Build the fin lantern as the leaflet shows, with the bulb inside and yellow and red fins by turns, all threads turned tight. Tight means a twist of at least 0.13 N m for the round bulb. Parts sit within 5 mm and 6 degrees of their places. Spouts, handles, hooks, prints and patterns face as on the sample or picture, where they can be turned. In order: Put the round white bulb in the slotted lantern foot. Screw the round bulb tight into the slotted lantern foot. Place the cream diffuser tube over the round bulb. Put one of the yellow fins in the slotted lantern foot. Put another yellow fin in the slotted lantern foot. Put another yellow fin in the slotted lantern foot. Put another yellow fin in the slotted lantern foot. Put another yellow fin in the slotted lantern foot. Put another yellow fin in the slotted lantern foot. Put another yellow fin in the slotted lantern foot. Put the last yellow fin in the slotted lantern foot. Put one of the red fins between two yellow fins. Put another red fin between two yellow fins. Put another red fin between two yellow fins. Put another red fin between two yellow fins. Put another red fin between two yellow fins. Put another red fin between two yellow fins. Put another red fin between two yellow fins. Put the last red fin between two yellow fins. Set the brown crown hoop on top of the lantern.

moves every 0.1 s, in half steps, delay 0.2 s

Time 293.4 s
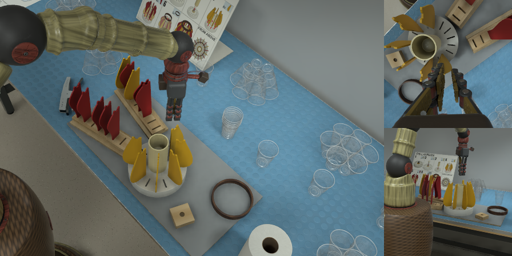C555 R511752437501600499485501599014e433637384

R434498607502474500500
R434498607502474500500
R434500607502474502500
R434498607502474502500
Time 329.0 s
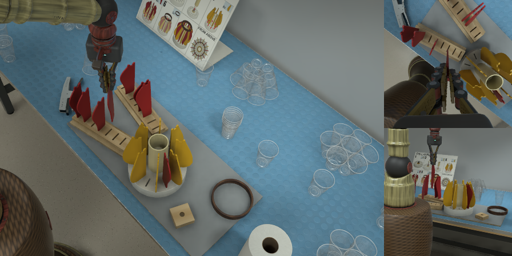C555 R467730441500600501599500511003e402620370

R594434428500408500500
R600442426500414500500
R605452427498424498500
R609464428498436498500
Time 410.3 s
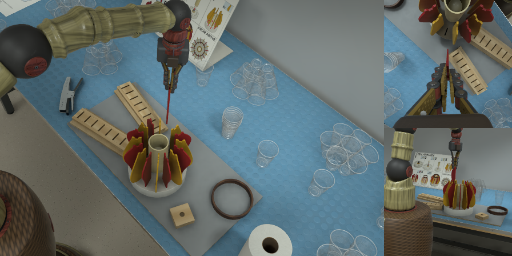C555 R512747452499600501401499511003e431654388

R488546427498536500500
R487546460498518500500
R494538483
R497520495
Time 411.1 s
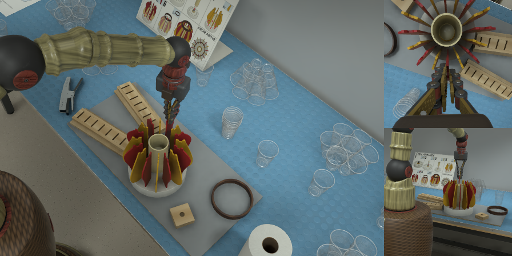C555 R511759436500600500408500539003e429654381

hold
R500498498
R500502498500502500500
R500506498
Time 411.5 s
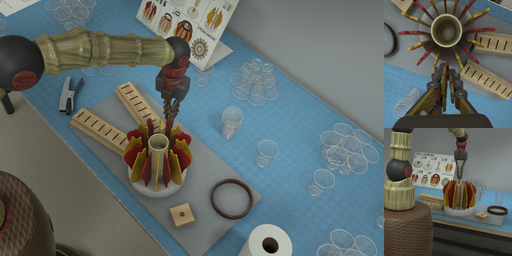C555 R511759436500600500408500539003e429654381

R500508498
R499508496
R497508497
R497508497
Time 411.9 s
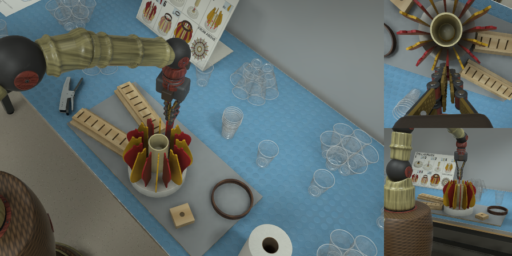C555 R512761437500600500408500540003e430655382

R497506497
R499508496
R499508496
R499508496
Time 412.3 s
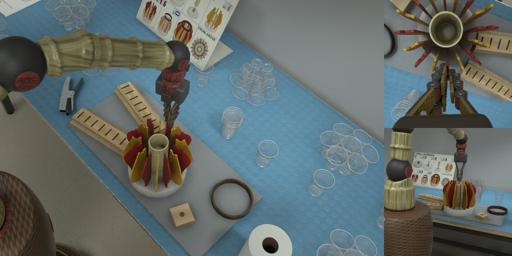C555 R511763437500600500408500540003e430655382

R499506496
R497506497
R497504497
hold
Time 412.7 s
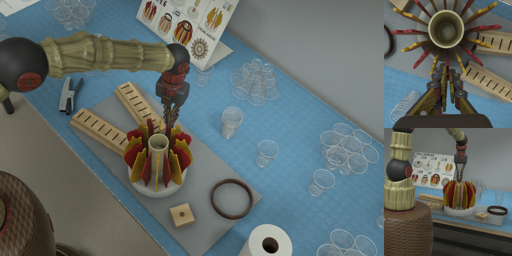C555 R511765437500600500408500540003e431656382

hold
R500498498
hold
hold
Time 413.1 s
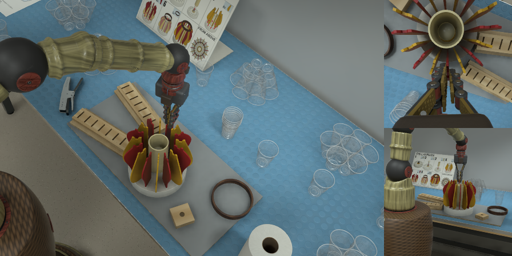C555 R511765437500600500408500540003e431656383

hold
hold
R499496496
hold
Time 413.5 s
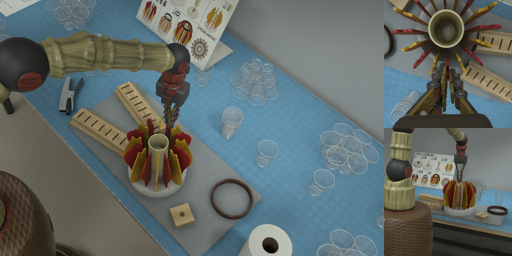C555 R512765437500600500408500540003e431656383

hold
hold
R497496497500500500510
R497496497500500500508
hold
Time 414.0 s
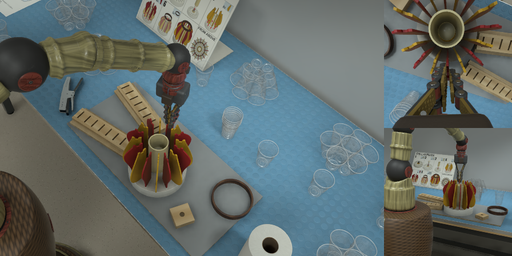C555 R512765437500600500408500540003e431656383

hold
R500496498
hold
R500496498
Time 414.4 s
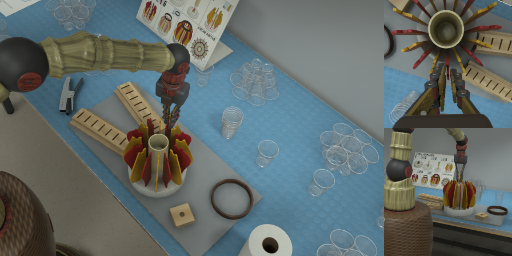C555 R511765437500600500408500540014e431656383

R497486497
R497472497
R501452494
R506438490502498500500
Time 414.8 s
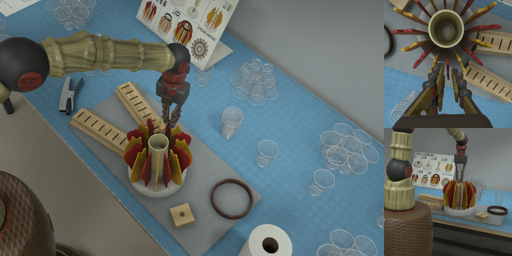C555 R511765437500600499408500540014e431656383

R519436475500494500500
R535442455500490500500
R556462430500486500500
R573476414500482500500
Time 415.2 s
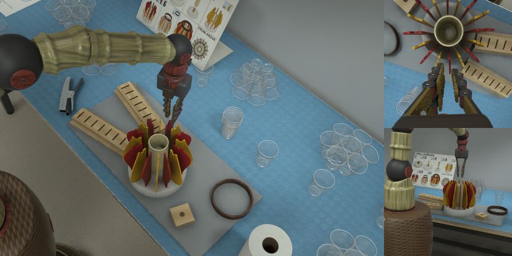C555 R513754435500600500408500538014e429652380

R579500404500476500500
R581514404500474500500
R575536405500472500500
R574548410500472500500
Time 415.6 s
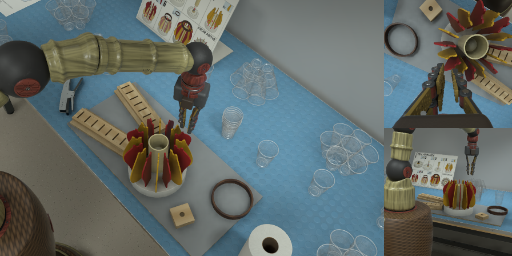C555 R528750417500600500403500524014e438653374

R567566417500472498500
R561580425500472498500
R549596436500472498500
R540606448500474498500
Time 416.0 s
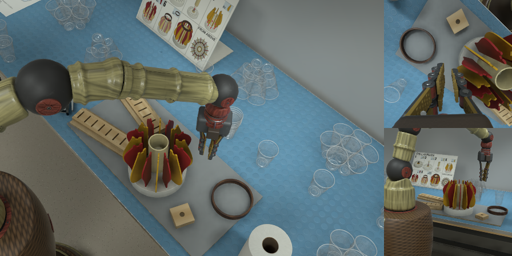C555 R542759402499600501400499508014e447659370

R528614461498478498500
R519616473500480498500
R509606484500484498500
R501592494499488496500
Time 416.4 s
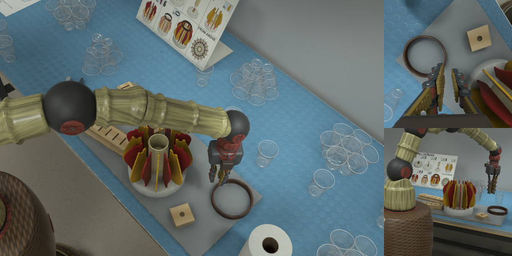C555 R551780391499600500401499490014e457670367

R498564500499494496500
R497540503
R496518501
hold
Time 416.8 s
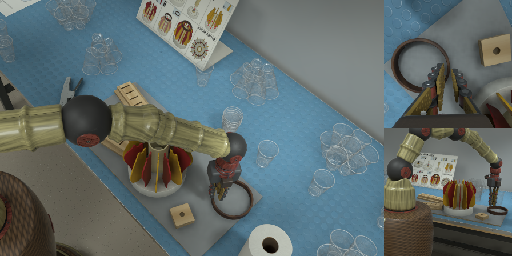C555 R553799388499600500402499481014e463679368

hold
hold
Re505524503
hold
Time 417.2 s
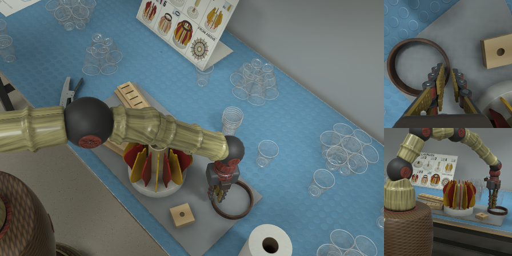C555 R553802388500600500402500481014e463681368

hold
R498506500500500500510
R498516500
R498524500
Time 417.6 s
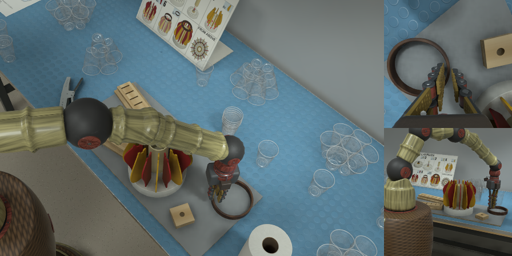C555 R553802389500600500402500481014e463682368

R498524502
R496522501
R496518499
R498508498
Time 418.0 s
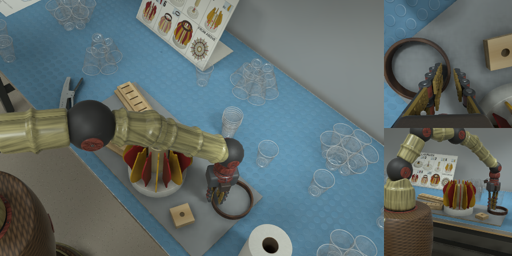C555 R553806389500600500402500481024e464684368

hold
hold
hold
hold
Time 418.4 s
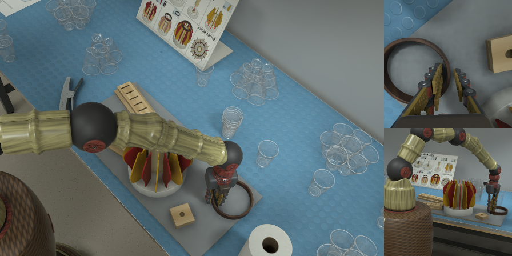C555 R553809389500600500402500481024e465686368

hold
R496496501
hold
hold
R498496500
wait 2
R498496500500500500476
hold
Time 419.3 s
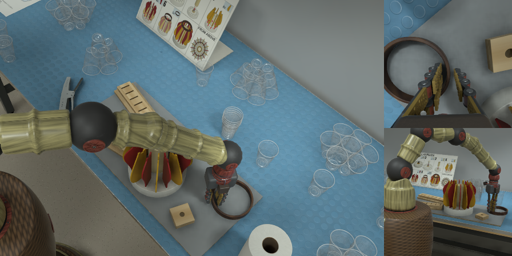C555 R552809389500600500402500481024e465685368

hold
hold
hold
hold
hold
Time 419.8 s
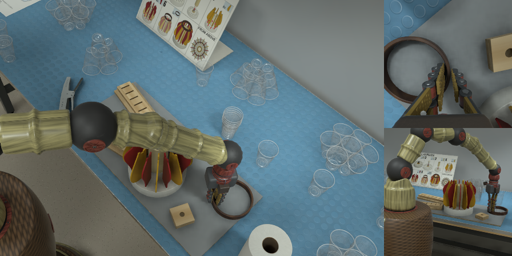C555 R553809389500600500402500481011e465686369

R498496498
hold
hold
hold
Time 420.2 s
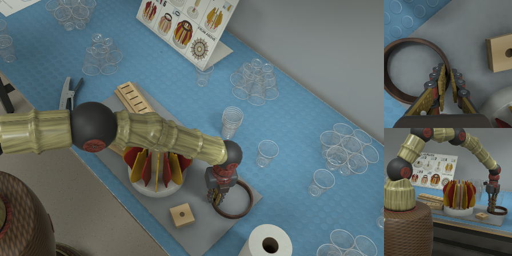C555 R552809389500600500402500481010e465686368

hold
R498488500
R498474500
R498448500
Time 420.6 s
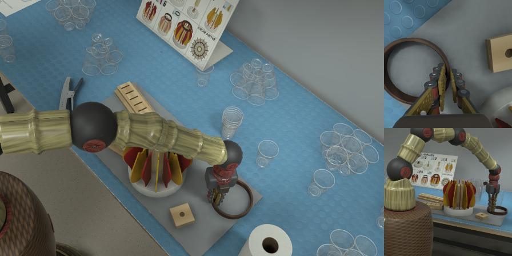C555 R552809389500600500402500481009e465686368

R496424501
R492400502
R484384504
R477372507
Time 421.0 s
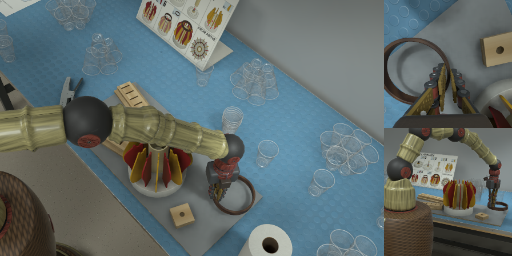C555 R552798389500600500402500481009e463680368

R466372514
R453376519
R441384521
R428392526
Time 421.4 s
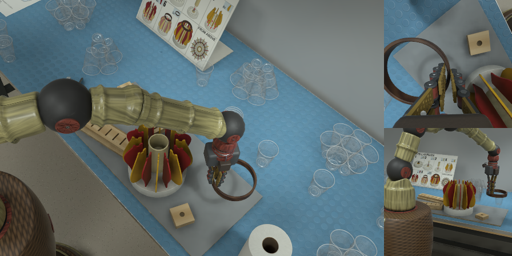C555 R546772392501600500402501481009e451663367

R413404532
R402420538
R392436541
R384454542
